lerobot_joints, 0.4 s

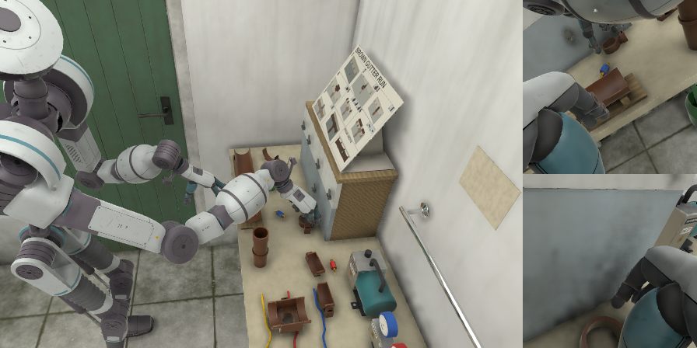R joints 57 -2 -44 63 -10 -85 97, 856 49 46, 21 16 -97, 60 -80 0, 53, tips 21 8 154, 21 108 155, 8 54 93. L joints 7 17 -19 137 -2 -91 25, 459 128 101, 0 0 -100, -100 0 0, 119, tips 21 14 152, 30 -130 154, 6 -130 154. Torso joints 537. Base. Camera 524 -922 1161, 11 74 -66, 99 -13 2
{"right_j1.pos": 56.6, "right_j2.pos": -1.6, "right_j3.pos": -43.9, "right_j4.pos": 63.1, "right_j5.pos": -10.5, "right_j6.pos": -85.1, "right_j7.pos": 97.2, "right_grip.pos": 44, "right_thumb_x.pos": 21.1, "right_thumb_y.pos": 8.0, "right_thumb_z.pos": 153.6, "right_index_x.pos": 21.1, "right_index_y.pos": 107.6, "right_index_z.pos": 155.2, "right_middle_x.pos": 8.1, "right_middle_y.pos": 54.2, "right_middle_z.pos": 92.6, "left_j1.pos": 6.7, "left_j2.pos": 16.8, "left_j3.pos": -19.1, "left_j4.pos": 137.4, "left_j5.pos": -1.9, "left_j6.pos": -90.7, "left_j7.pos": 25.2, "left_grip.pos": 100, "left_thumb_x.pos": 21.4, "left_thumb_y.pos": 13.6, "left_thumb_z.pos": 151.9, "left_index_x.pos": 29.9, "left_index_y.pos": -129.6, "left_index_z.pos": 153.6, "left_middle_x.pos": 5.8, "left_middle_y.pos": -130.2, "left_middle_z.pos": 154.5, "t1.pos": 537.0, "forward.pos": 0.0, "left.pos": 0.0, "turn_left.pos": 0.0}

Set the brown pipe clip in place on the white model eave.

{"right_j1.pos": 57.5, "right_j2.pos": -0.5, "right_j3.pos": -48.4, "right_j4.pos": 60.4, "right_j5.pos": -7.4, "right_j6.pos": -82.7, "right_j7.pos": 100.9, "right_grip.pos": 44, "right_thumb_x.pos": 21.3, "right_thumb_y.pos": 8.2, "right_thumb_z.pos": 153.5, "right_index_x.pos": 21.4, "right_index_y.pos": 107.5, "right_index_z.pos": 155.1, "right_middle_x.pos": 8.6, "right_middle_y.pos": 54.2, "right_middle_z.pos": 92.6, "left_j1.pos": 6.5, "left_j2.pos": 16.9, "left_j3.pos": -19.1, "left_j4.pos": 137.3, "left_j5.pos": -1.8, "left_j6.pos": -90.6, "left_j7.pos": 25.2, "left_grip.pos": 100, "left_thumb_x.pos": 21.4, "left_thumb_y.pos": 13.6, "left_thumb_z.pos": 151.9, "left_index_x.pos": 29.9, "left_index_y.pos": -129.6, "left_index_z.pos": 153.6, "left_middle_x.pos": 5.8, "left_middle_y.pos": -130.2, "left_middle_z.pos": 154.5, "t1.pos": 537.6, "forward.pos": 0.0, "left.pos": 0.1, "turn_left.pos": 0.0}
